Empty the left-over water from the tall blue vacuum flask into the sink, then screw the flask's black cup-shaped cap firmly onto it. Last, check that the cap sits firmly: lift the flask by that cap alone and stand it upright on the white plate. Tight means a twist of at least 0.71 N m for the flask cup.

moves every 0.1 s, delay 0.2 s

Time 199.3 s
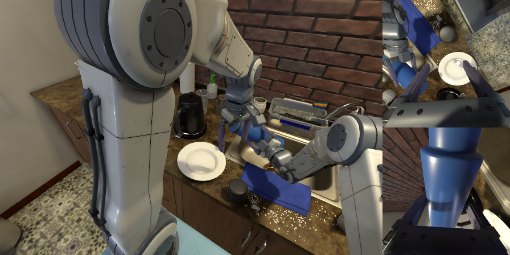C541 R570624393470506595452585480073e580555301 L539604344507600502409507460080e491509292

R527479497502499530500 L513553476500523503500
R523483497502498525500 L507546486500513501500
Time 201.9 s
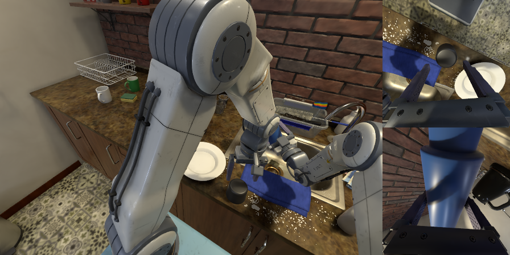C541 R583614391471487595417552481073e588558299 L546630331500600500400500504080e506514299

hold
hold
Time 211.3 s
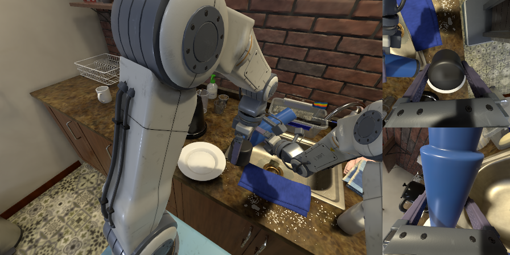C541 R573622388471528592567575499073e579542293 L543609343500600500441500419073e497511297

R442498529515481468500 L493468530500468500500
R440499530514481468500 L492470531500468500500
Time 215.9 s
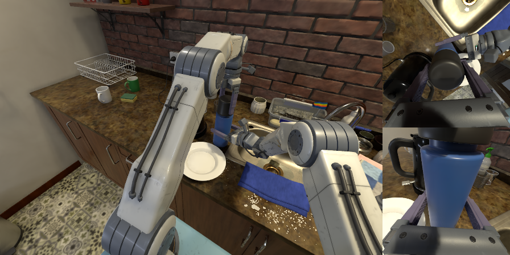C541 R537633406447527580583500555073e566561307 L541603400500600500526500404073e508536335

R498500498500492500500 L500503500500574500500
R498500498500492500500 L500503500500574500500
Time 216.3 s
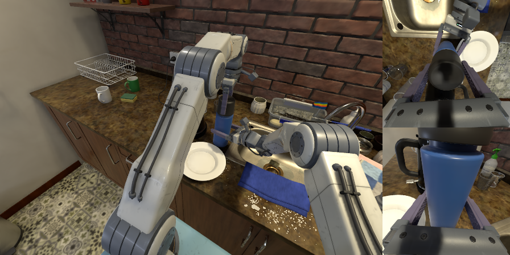C541 R536633406441527576579500562073e568563307 L541603400500600500448500415073e508536335

R498500497500492500500 L500503500500573500500
R498500497500492500500 L500503501500573500500
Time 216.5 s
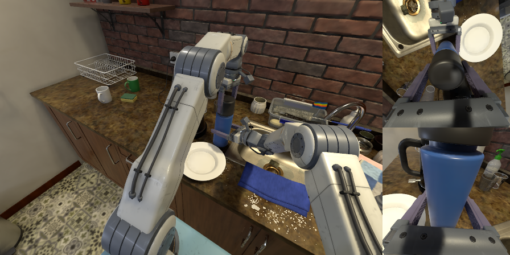C541 R536633406438527573576500565073e569564307 L541603400500600500418500442073e508536335

R498500498500492500500 L500503501500573500500
R498500498500492500500 L500503501500574500500
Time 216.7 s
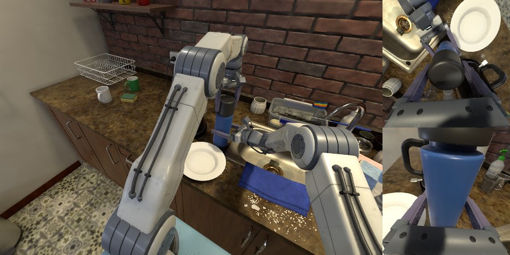C541 R536633406435527571573500568073e569566308 L541603400500600500402500479073e508536335

R498500497500492500500 L500503500500574501500
R497500497500492500500 L500503500500574501500
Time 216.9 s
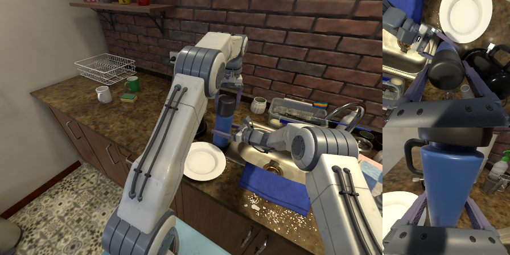C541 R536633406432528568571500571073e570567308 L541603400500600500402500519073e508536335

R497500497500492500500 L500503500500574500500
R497500498500492500500 L500503501500573500500
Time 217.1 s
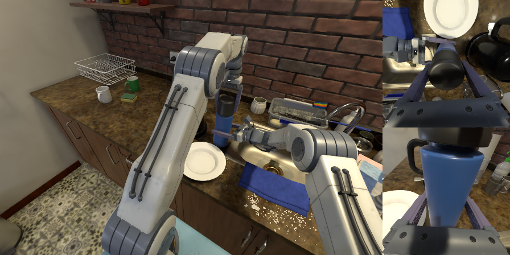C541 R536633405429528565568500574073e571569308 L541604400500600500418500557073e508536335

R497500498500492500500 L499503501500573500500
R497500498500492500500 L500503500500573500500
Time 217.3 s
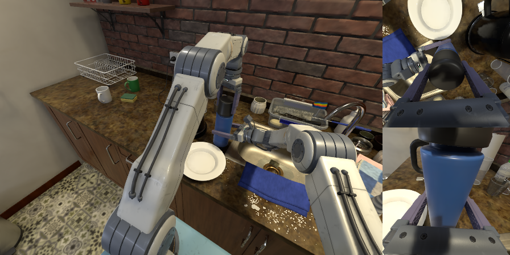C541 R536633405427528562565500576073e572570309 L541604400500600500447500585073e508536335

R497500497500492500500 L500503500500574500500
R498500497500492500500 L500503500500574500500
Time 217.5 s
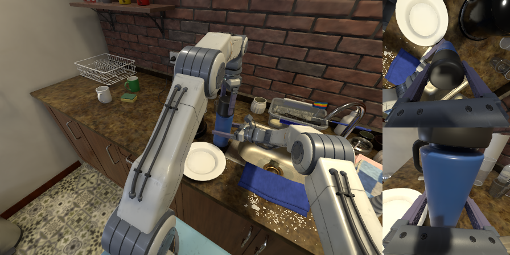C541 R535633405424528559562500579073e573572309 L541604400500600500484500599073e508536335

R498500498500493500500 L500503500500574500500
R498500498500494500500 L500503500500574500500
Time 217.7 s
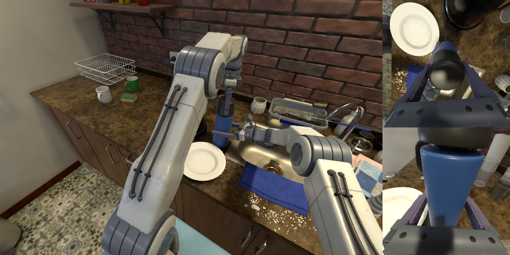C541 R535633405422528556558500581073e573574309 L541604400500600500525500597073e508536335

L500504500500574500500
L500504500500571500500
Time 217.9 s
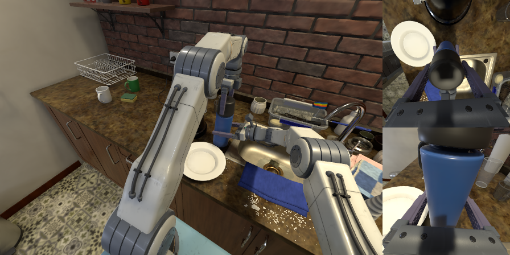C541 R535633404420528553555500583073e574577310 L541604400500600500561500579073e508536335

L500503500500561500500
L500503501500547500500
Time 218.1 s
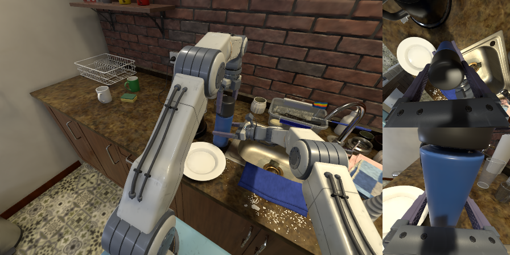C541 R535633404419528551553500585073e574578310 L541604400500600500588500548073e508536335

L500503500500530500500
hold
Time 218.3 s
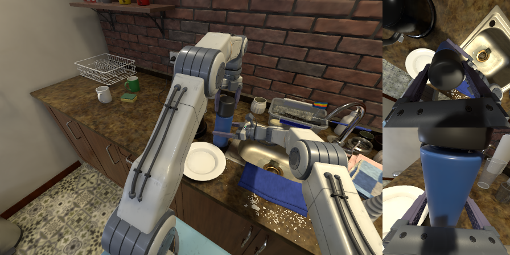C541 R535633404419528551553500585073e574578310 L541604400500600500599500514073e508536335

hold
hold
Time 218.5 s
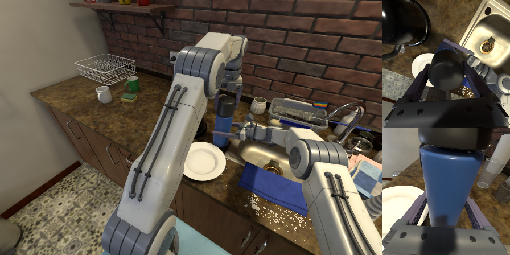C541 R535633404419528552554500584072e574578310 L541604400500600500600500494073e508536335

hold
hold
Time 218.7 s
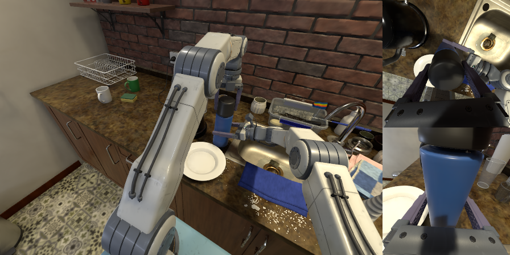C541 R535633404419528551554500584072e574578310 L541604400500600500600500490073e508536335

L500504500500509500500
L500505500500514500500
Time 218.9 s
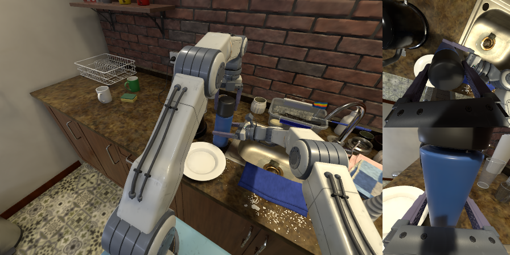C541 R535633404419528552554500584072e574578310 L541604400500600500599500489073e508536335

L500505500500514500500
hold
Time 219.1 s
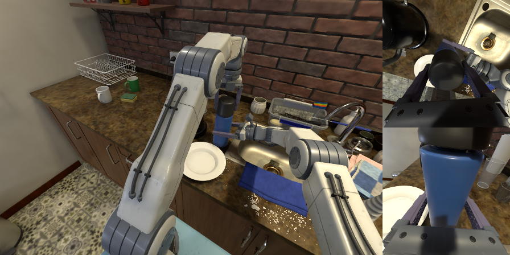C541 R535633404419528552554500584072e574578310 L541604400500600500599500488073e508536335

hold
hold
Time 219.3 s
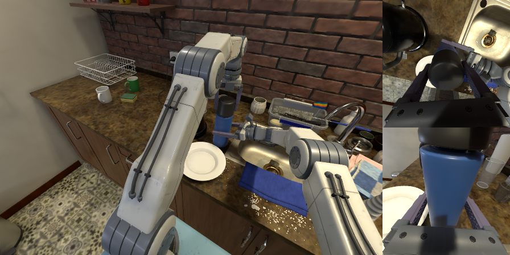C541 R535633404419528552555500584072e574577310 L541604400500600500598500482073e508536335

R500500499
hold
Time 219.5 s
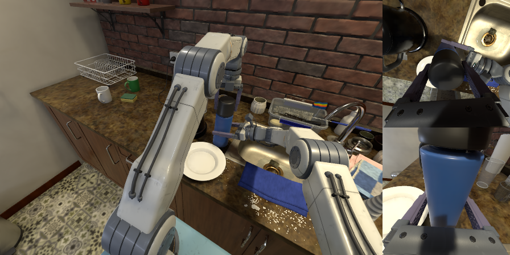C541 R535633404420528552555500584072e574577310 L541604400500600500598500480073e508536335

R500500500500500500500
hold
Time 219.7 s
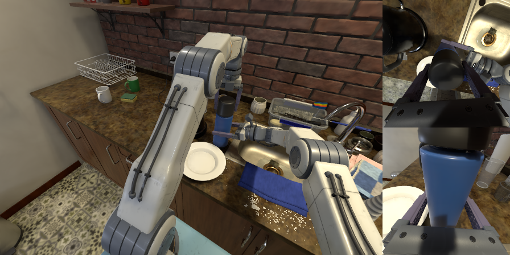C541 R535633404420528552555500584072e574577310 L541604400500600500598500480073e508536335

hold
hold
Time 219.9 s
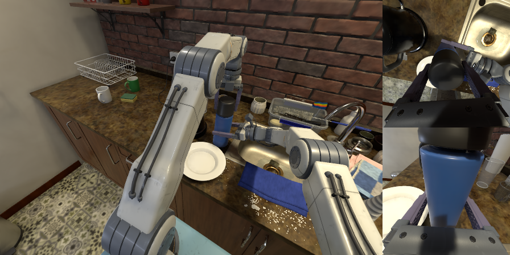C541 R535633404420528553555500584072e574577310 L541604400500600500598500479073e508536335

R500500500500498500510
hold
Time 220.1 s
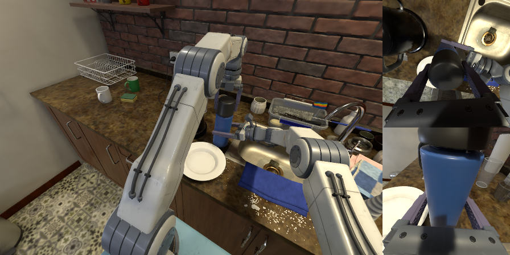C541 R535633404420528554556500583072e573576310 L541604400500600500598500478073e508536335

hold
hold
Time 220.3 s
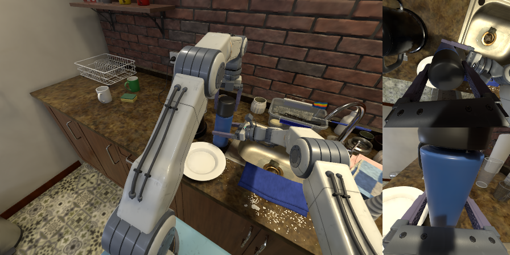C541 R535633404420528553556500583080e573576310 L541604400500600500597500478073e508536335

R503499498500499500500
R511496492500497500500
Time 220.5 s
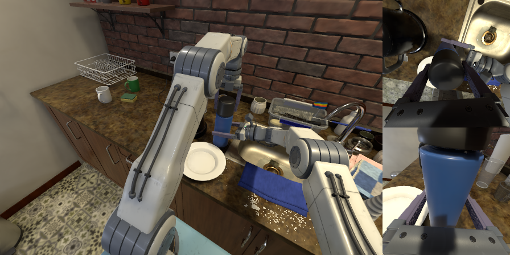C541 R535633404420528552555500584080e574577310 L541604400500600500597500477073e508536335

R522492485
R533489479
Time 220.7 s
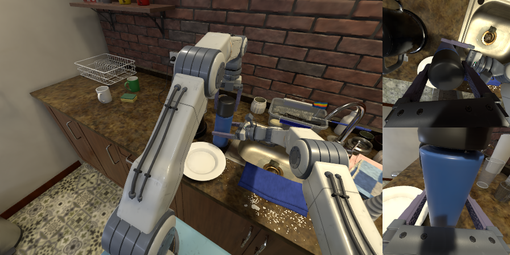C541 R535633404419528552554500584080e574577310 L541604400500600500597500476073e508536335

R539487474
R542484473500500500500
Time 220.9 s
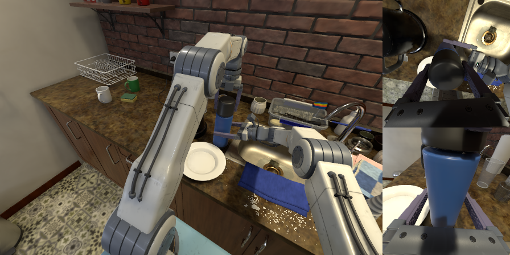C541 R538632402419528551553500585080e576576309 L541604400500600500597500476073e508536335

R542482473499502499500
R538479474497506497500
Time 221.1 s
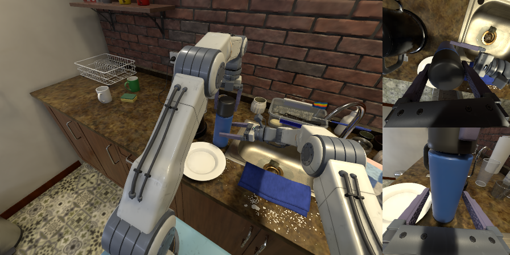C541 R544630398418528550553500585080e579572307 L541604400500600500597500476073e508536335

R535476475494511494500 L501503501
R532473477492514492500 L500497500
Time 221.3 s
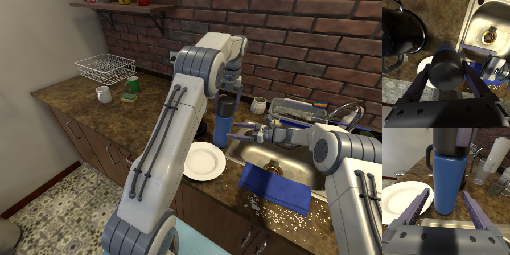C541 R550628394419528551553500585080e583567305 L541604400500600500597500476073e508536335

R530471477490517490500 L500489500
R529470477490518490500 L500479500
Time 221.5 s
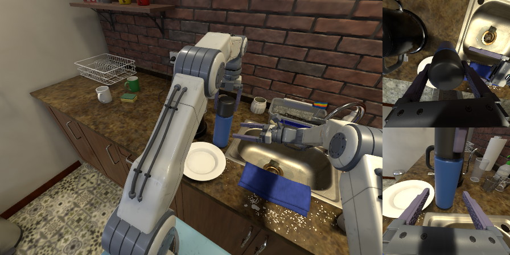C541 R555625391421530553556501583080e585559301 L541604400500600500597500476073e508536335

R528469476490518490500 L500469500
R528470477490518490500 L500465500
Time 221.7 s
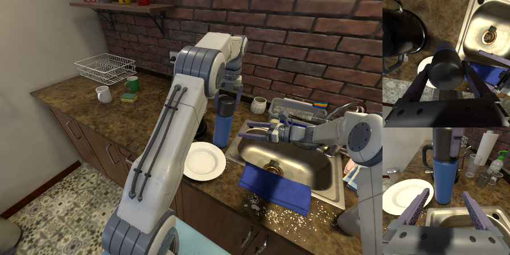C541 R561619386429538559565502576080e585549296 L541604400500600500597500476073e508536335

R526474479490516491500 L498465498
R520479483492513492500 L494468493500499500500
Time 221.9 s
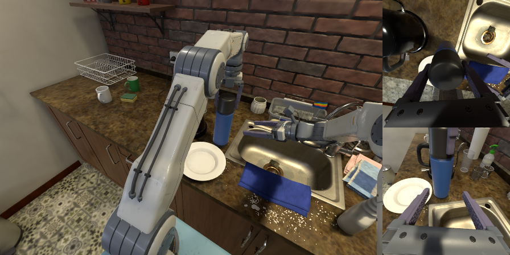C540 R565608382437545564572502570080e583533289 L539593400500600500597500477073e507530334

R514486488495509495500 L489473486500498500500
R508492494 L481481477500497500500
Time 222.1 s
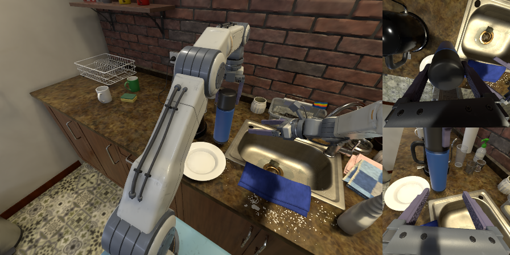C541 R570610379447552567579502562080e581531283 L540594400500600500597500476073e508536335

L474488469500496500500
L468493462500495500500
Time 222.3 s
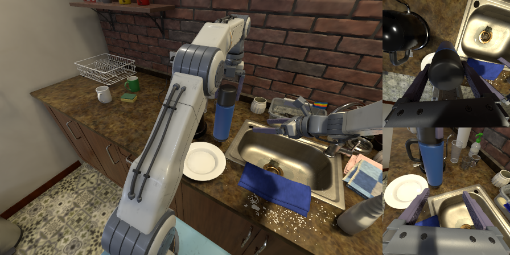C541 R573607376453556568582501557080e579527279 L539589399500600500597500477073e507534333

L465496458500495500500
L463498456500494500500
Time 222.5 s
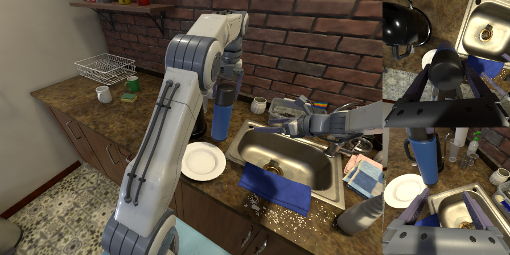C541 R574606376454557569583501555080e579526278 L536587394500600500598500479073e503528328

L464500457500495500500
L466502460499495500500
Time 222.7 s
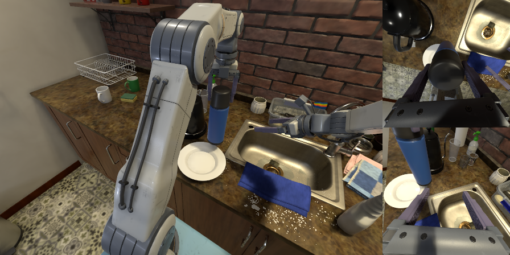C541 R574606376454557569583501555080e579526278 L530587388500600500598500482073e499521321

L471506465499496500500
L478512473499497500500
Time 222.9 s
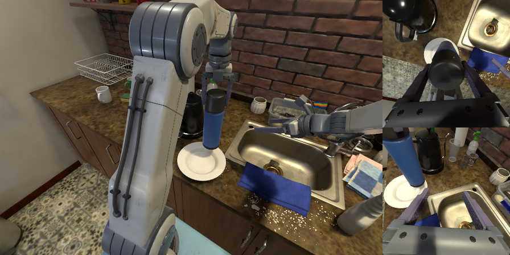C541 R574606376454557568583501555080e579526278 L526587383501600501599500484073e495516313

L485518481
L492523490
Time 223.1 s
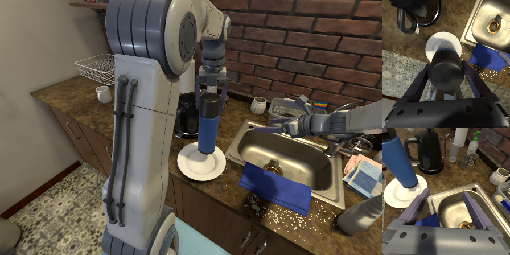C541 R574606376454557568583501555080e579526278 L519587375501600500599499487073e491513308

L496523495500499501500
L499518498
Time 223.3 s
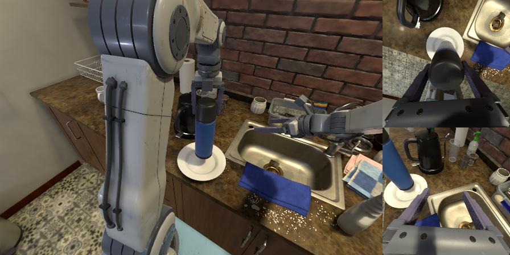C541 R574606376454557568583501555080e579526278 L516590371501600500599499489073e489512304

L500511499
L500505500
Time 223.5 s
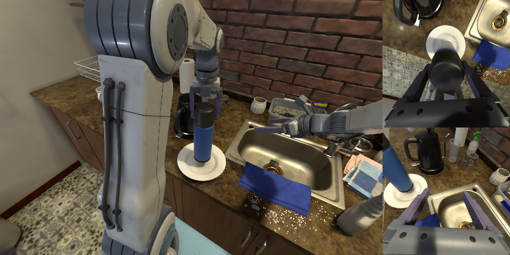C540 R573600376454557568583501556080e579521278 L514589370501600500599499490073e489506303

hold
hold
